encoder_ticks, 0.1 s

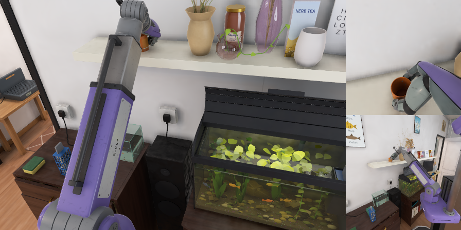R joints 44 129 128 8 -77 48, 556 -397 650, 64 17 -75, 26 -97 0, 45, tips 15 13 123, 21 72 123, 4 73 123, -13 69 119, -27 66 108. Torso joints 687. Camera -392 -76 980, 74 -34 -58, -45 -89 -6
2548,3518,128,2143,1174,2591,45,15,13,123,21,72,123,4,73,123,-13,69,119,-27,66,108,687

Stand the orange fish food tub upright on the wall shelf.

2548,3519,128,2143,1173,2591,30,15,19,122,21,67,122,4,69,122,-13,68,119,-27,66,108,687
